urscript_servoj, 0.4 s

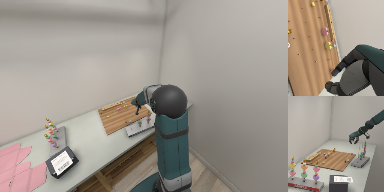R joints 9 15 116 3 -45, 613 -97 158, 21 -46 -86, 90 43 -1, 7, tips 15 30 123, 16 61 124, 7 44 71. Torso joints 568. Base. Camera 19 135 717, 74 -35 -57, -43 -90 0
servoj([0.1511, 0.2606, 2.0219, 0.0520, -0.7792])
rq_move(236)
set_thumb([0.015, 0.030, 0.123])
set_index([0.016, 0.061, 0.124])
set_middle([0.007, 0.044, 0.071])
set_torso([0.568])
set_base([0.000, 0.000, 0.0000])

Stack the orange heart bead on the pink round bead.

servoj([0.1876, 0.5730, 1.6312, 0.1853, -0.6407])
rq_move(223)
set_thumb([0.015, 0.028, 0.124])
set_index([0.016, 0.066, 0.125])
set_middle([0.007, 0.043, 0.075])
